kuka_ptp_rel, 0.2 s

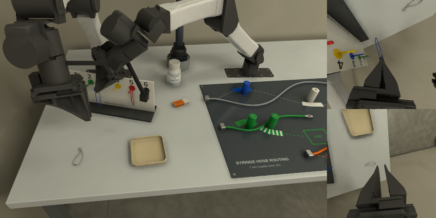R joints -2 26 60 76 85 80, 503 -256 185, 30 8 -95, 94 15 31, 16. L joints 59 50 43 39 64 -57, 348 -266 139, -4 -80 -60, 80 -38 45, 0. Camera 902 -90 566, -74 2 -67, 2 100 1

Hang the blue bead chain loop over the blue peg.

L: PTP_REL {A1 1.94, A2 3.85, A3 -8.98, A4 7.41, A5 2.35, A6 -2.63}
